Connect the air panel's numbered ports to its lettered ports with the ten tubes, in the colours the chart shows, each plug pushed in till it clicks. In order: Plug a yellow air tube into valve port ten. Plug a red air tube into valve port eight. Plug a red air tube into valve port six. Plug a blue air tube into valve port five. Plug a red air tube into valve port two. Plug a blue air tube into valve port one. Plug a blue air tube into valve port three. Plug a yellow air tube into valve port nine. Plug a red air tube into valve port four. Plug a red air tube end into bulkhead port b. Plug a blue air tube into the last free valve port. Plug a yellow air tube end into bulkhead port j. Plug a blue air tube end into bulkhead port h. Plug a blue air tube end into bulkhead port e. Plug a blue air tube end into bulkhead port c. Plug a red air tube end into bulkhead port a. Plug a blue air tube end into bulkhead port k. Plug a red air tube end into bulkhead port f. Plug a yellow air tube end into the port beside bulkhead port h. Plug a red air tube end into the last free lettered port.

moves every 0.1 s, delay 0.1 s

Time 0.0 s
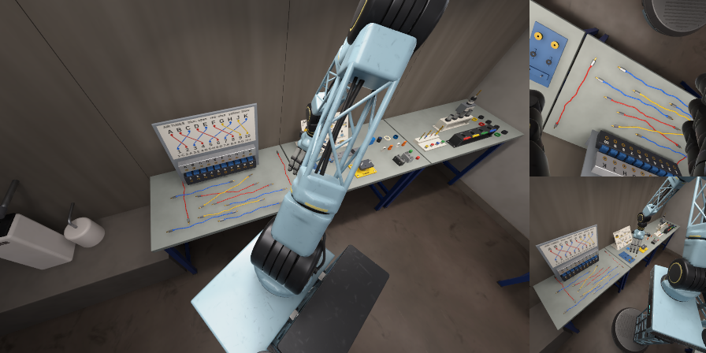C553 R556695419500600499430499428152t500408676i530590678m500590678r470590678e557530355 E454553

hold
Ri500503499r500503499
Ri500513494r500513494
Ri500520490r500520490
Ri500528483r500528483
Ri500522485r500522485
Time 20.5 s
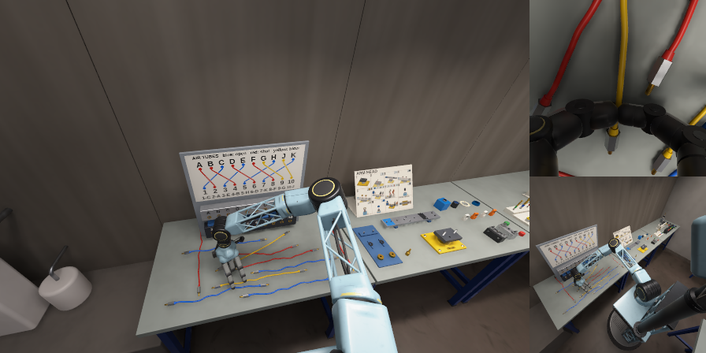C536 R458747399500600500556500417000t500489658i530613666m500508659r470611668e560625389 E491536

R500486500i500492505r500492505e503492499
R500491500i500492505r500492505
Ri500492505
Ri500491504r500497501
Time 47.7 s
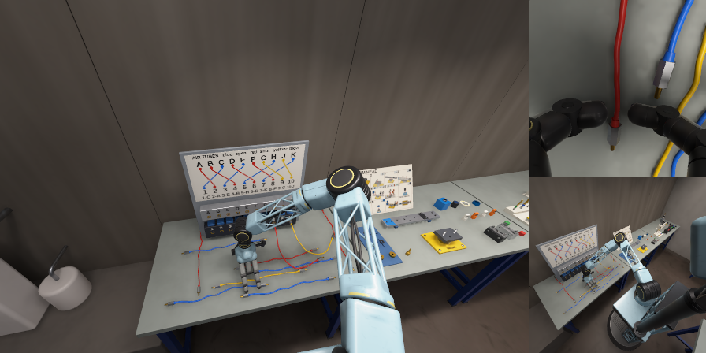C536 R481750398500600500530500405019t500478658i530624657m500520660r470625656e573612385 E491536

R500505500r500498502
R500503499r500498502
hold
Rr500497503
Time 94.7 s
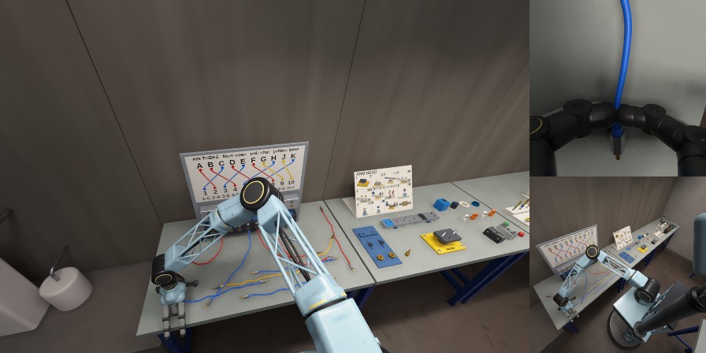C536 R410754356500600500516500401000t500488657i530620661m500507658r470620661e501617379 E491536

Ri500492506m500477484r500492506
Ri500492506r500493505
Ri500492505
R500500499i500492505
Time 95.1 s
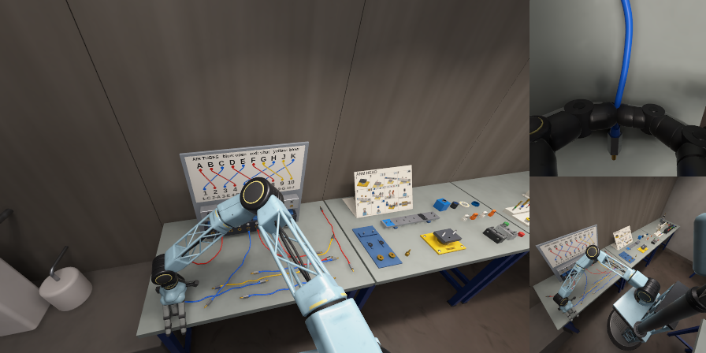C536 R410754356500600500516500401000t500488656i530611667m500507658r470608671e501617379 E491536

R500499499i500492505r500501499
R500496499i500492505
R500491500i500492504
R500487500t500516490
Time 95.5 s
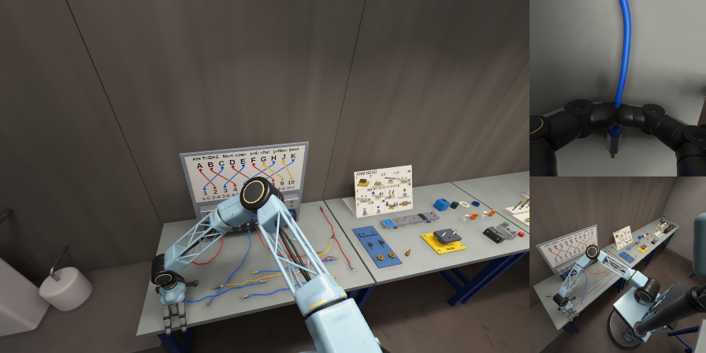C536 R410753356500600500516500401000t500488657i530602673m500507658r470604672e501617379 E491536

R500484500
R500482500i500496501m500476483
R501484501i500497501e504491500
R501487500e505494501
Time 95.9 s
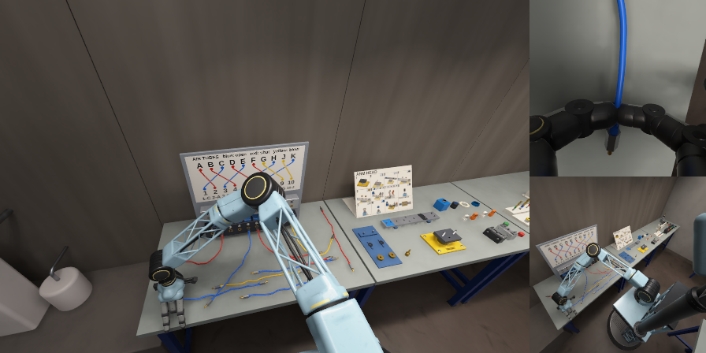C536 R410746356500600500516500401000t500489657i530595676m500507658r470603673e503612379 E491536

R500493500
hold
hold
hold
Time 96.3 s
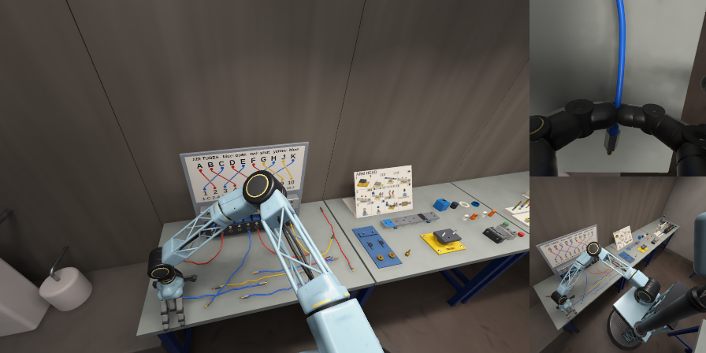C536 R410744356500600500515500401000t500489657i530595676m500507658r470603673e504610379 E491536

hold
hold
R501493502500502500500
R503485508499505501500
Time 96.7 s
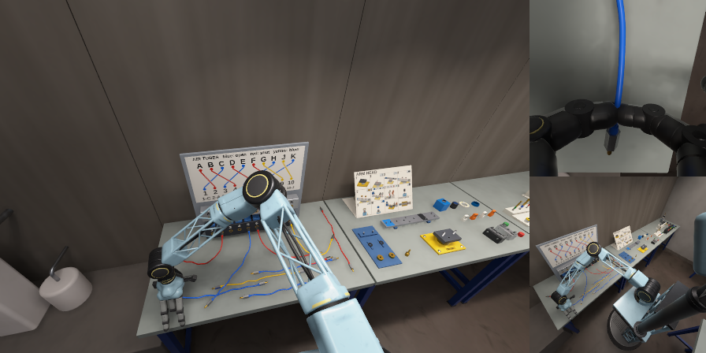C536 R410744356500600500515500401000t500489657i530595676m500507658r470603673e504610379 E491536

R508478523498514501500
R514475539496524501500e533490509
R518477551494531503500e541493511
R521482555494535504500e544497511
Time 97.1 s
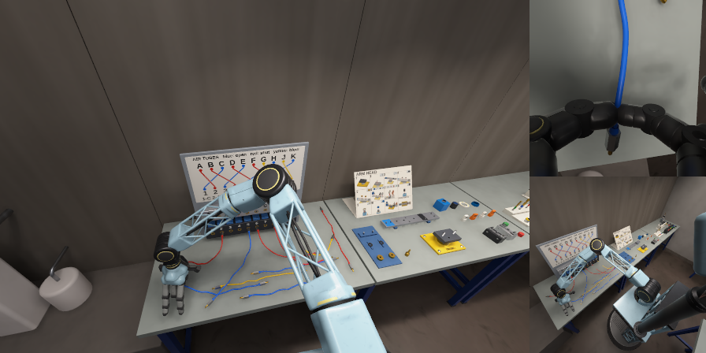C536 R414734368498600497489496401000t500489657i530595676m500507658r470603673e512606381 E491536

R523487552494536504500
R524491547495536505500
R525496542496536506500
R527500537497536506500e536491502
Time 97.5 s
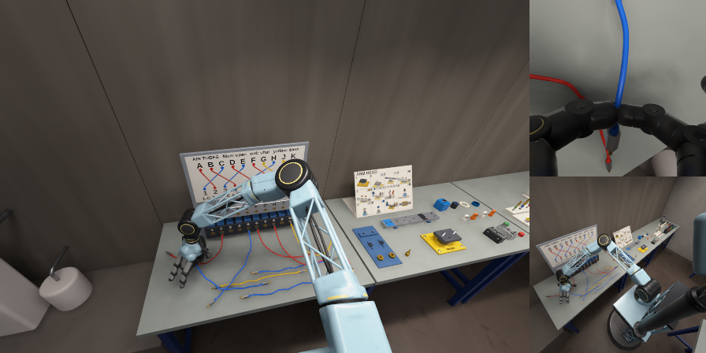C536 R423729389488599493440487421000t500489657i530594676m500507658r470603673e530603384 E491536

R528505535497536506500e533493501
R526508536498535506500e528493500
R519512539500529506500e518500501
R511515539500520504500
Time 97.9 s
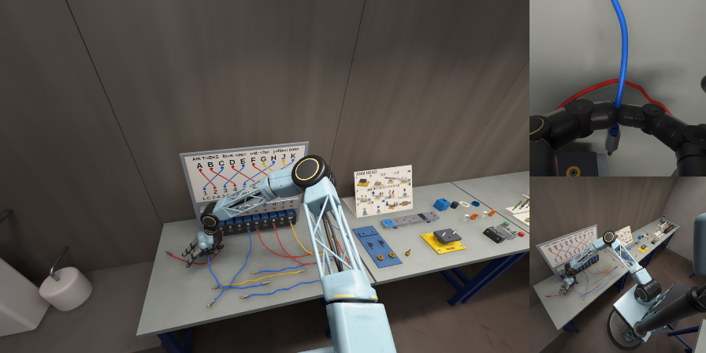C536 R434732405477597499410478462000t500489657i530594676m500507658r470603673e543600385 E491536

R504514531500511502500
R500509520501504501500
R499504508r500505497
hold
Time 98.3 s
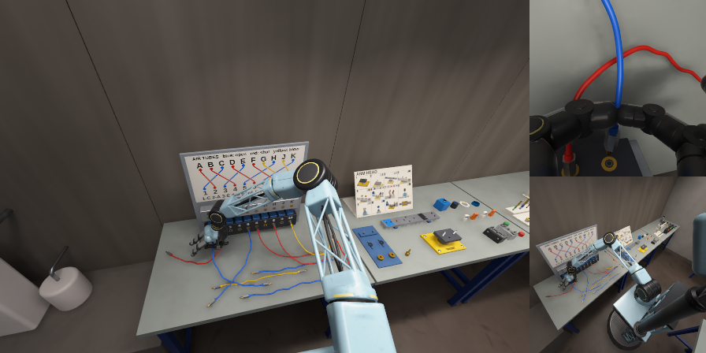C536 R436737417474596502406475476000t500489657i530594676m500507658r470603673e545604386 E491536

hold
hold
hold
hold
R499499503
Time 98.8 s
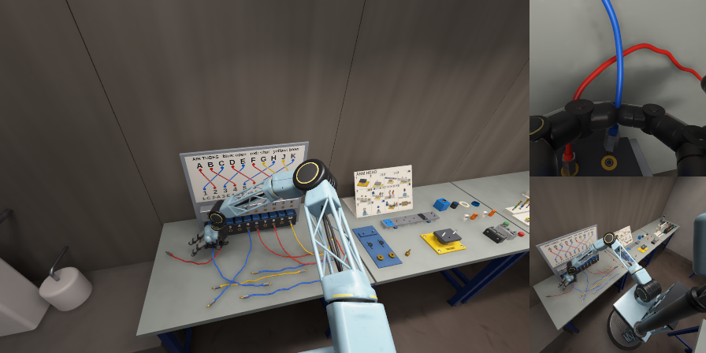C536 R435737417474596503406475475000t500489657i530594676m500507658r470608670e545604386 E491536

R497498507
R497498508
R497499508
R498502508
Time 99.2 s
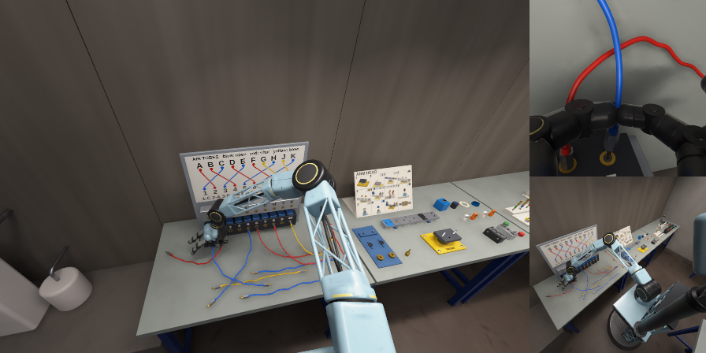C536 R434736419474596503406475475000t500489657i530594676m500507658r470608670e544605386 E491536

R497504508
R498504507
R499502505
R502500504
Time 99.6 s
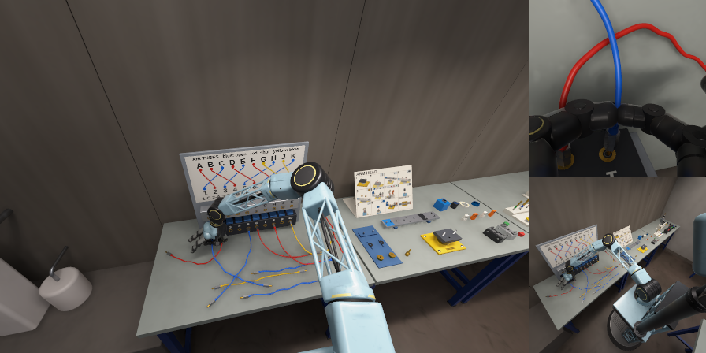C536 R433737422474596503406475475000t500489657i530594676m500507658r470608670e543608387 E491536

R504499504
hold
R502500501
R501500501
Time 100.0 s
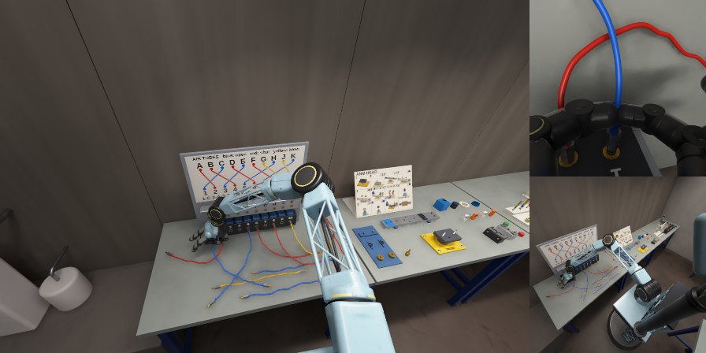C536 R434737424474596503406475475000t500489657i530594676m500507658r470608670e544608387 E491536

hold
hold
R500500503
R499500507
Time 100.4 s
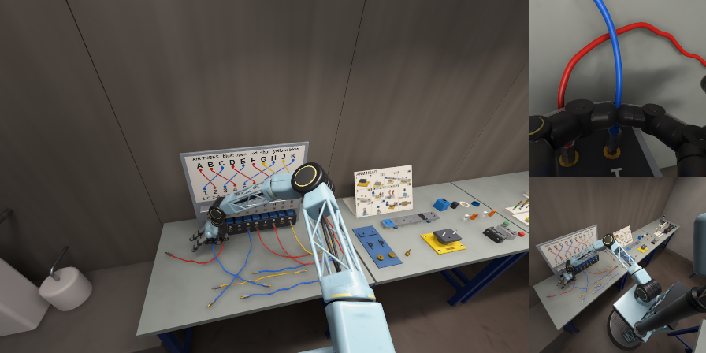C536 R434737424474596503406475475000t500489657i530594676m500507658r470608670e544608387 E491536

R499500509
R499500511e501509502
R499500511
R499500513
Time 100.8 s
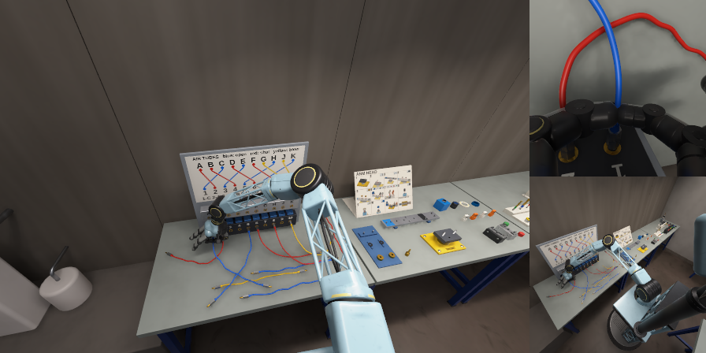C536 R434738426474596503406475475000t500489657i530594676m500507658r470608670e543610388 E491536

R498499512
R499499512
hold
hold
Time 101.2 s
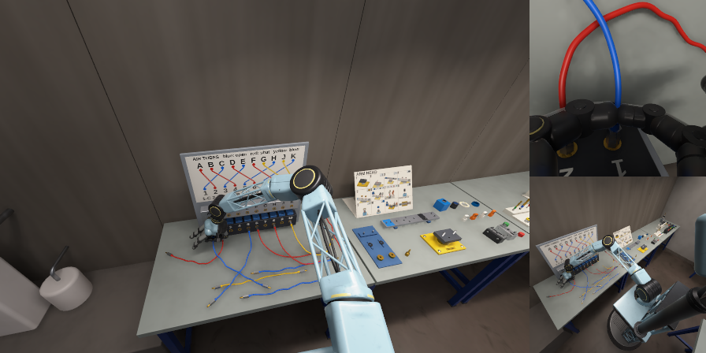C536 R433738428474597503406476476000t500489657i530594676m500507658r470608670e543612388 E491536

hold
R500500505t500515490m500476483
R501500501t500509493i500508496m500484489r500504497
R502499499t500498499i500520489m500499497r500510493
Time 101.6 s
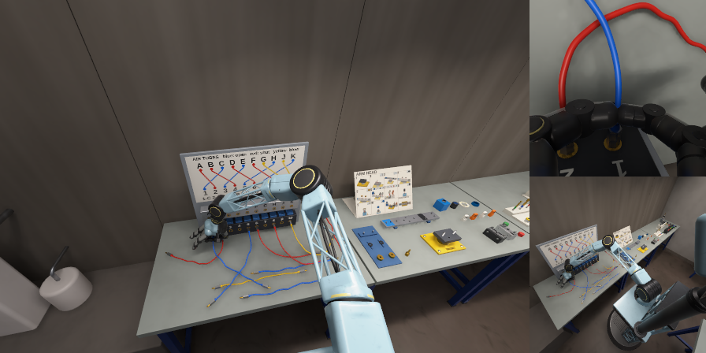C536 R433738428474597503406476476000t500489657i530595676m500507658r470608670e543611388 E491536

R502500498499500500500t500490501i500524486m500511501r500509493
R502500498t500489501i500520487m500513501r500516487
Rt500489501i500513490m500512501
Rt500489502m500506501
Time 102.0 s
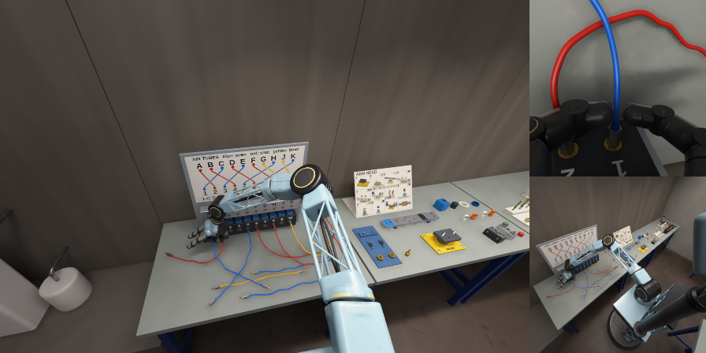C536 R434737427474597503406476475011t500484656i530620661m500517659r470618663e543610387 E491536

Rt500490502m500501501r500504496
R503501499t500491502
Rt500491503r500501499
Rm500499500r500504497
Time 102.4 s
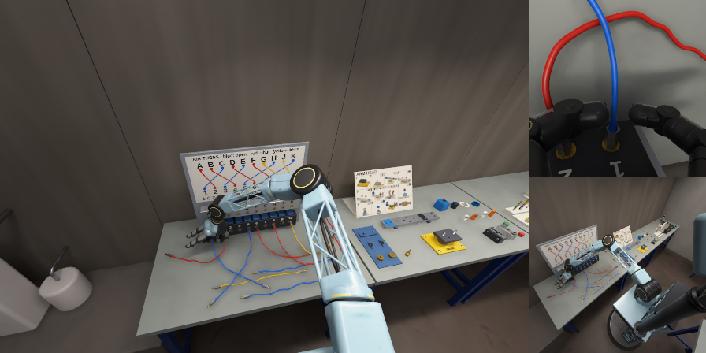C536 R433737426474597503406476475018t500479656i530624658m500521660r470622660e543610387 E491536

hold
Rr500502498
Rt500493503
hold
R504497497
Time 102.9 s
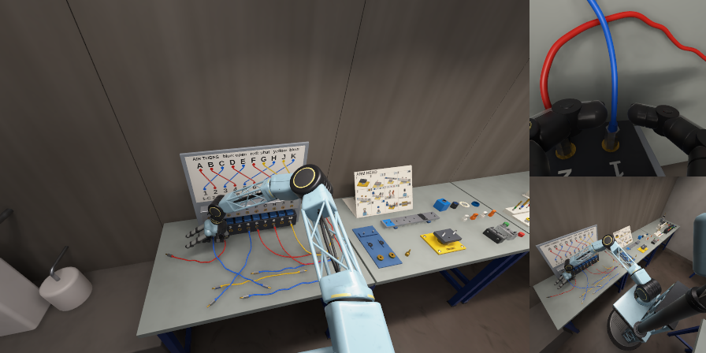C536 R433737426474597503406476475019t500477657i530624657m500520660r470625656e543610387 E491536

R506491494500499500500
R513484485500494499500
R524478473500485498500e527483497
R533481462500475496500t500500501e534487497
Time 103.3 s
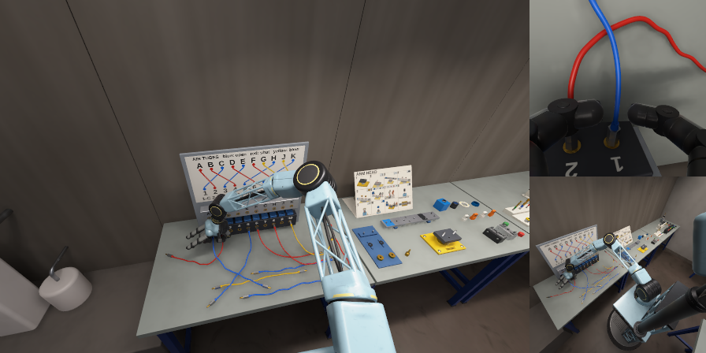C536 R437733422475597501408477468024t500473659i530624657m500520660r470625657e545606386 E491536

R541491456500468494500t500505499
R545500455501464493500t500506498
R547503457502462494500
R550502463502462494500e530492494
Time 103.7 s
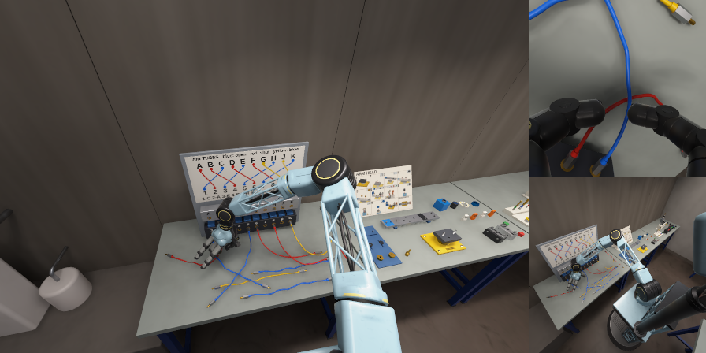C536 R455730404484599494431485429021t500476659i530624657m500520660r470625657e559600385 E491536

R553500469503463494500e530492493
R555498476504463494500e533487490
R558495483505462495500e536483487
R558493489505465496500e537482484
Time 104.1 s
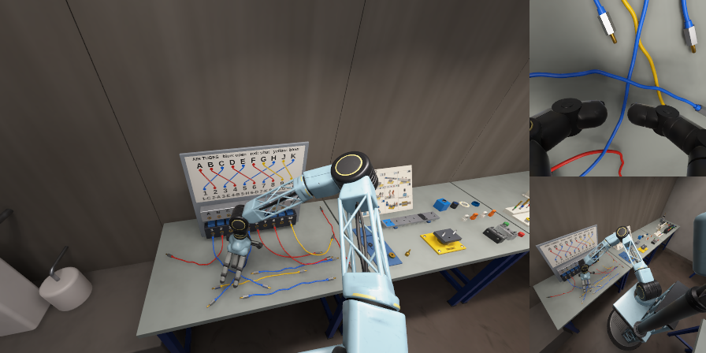C536 R477729392495600495479494402019t500477658i530624657m500520660r470625657e573595381 E491536

R554492494504469497500e537483483
R543493497503475497500e530486485
R529495499503484498500e520490489
R515497500501491499500
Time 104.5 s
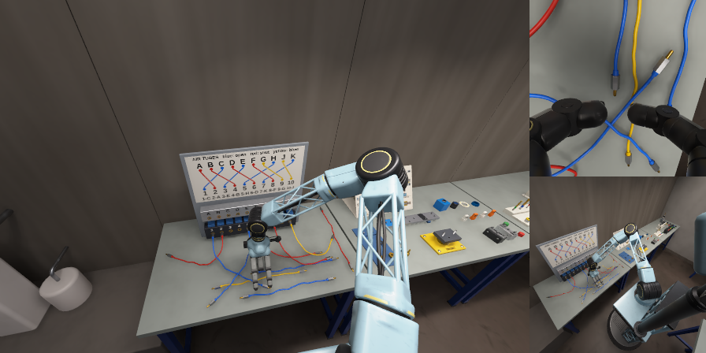C536 R498726390499600500521500402019t500477658i530624657m500520660r470625657e588588374 E491536

R506499500
R501500500
hold
hold
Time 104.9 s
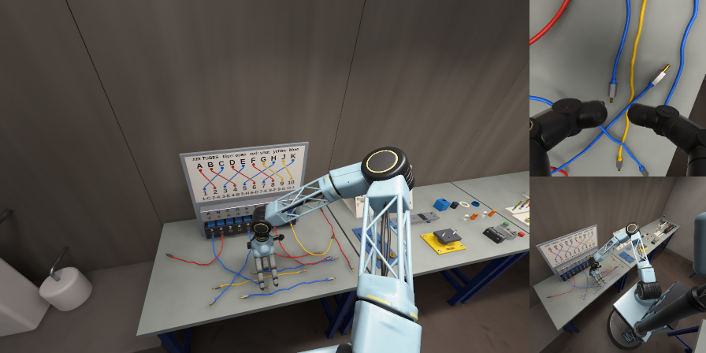C536 R501726390500600500526500403019t500477658i530624657m500520660r470625657e592587372 E491536

R501506501500501500500
R502514502501503500500e498509502
R503527503501505500500e496518506
R503537504500506500500e495526511
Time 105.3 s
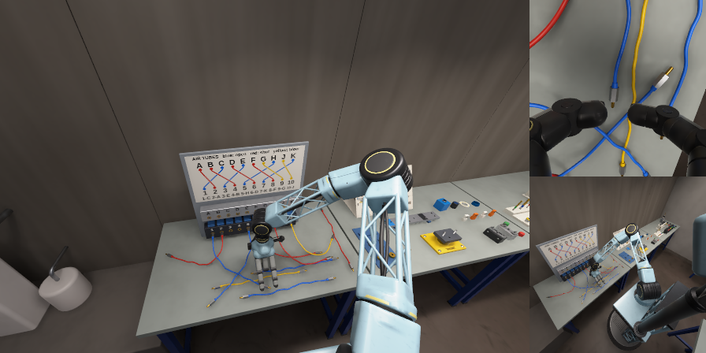C536 R501729391500600501523501403019t500477658i530624657m500520660r470625657e591587373 E491536

R503541505500506500500e494529513
R503541504500505500500e494529512
R502534502501503500500e495524509
R502526502501502500500e494520507
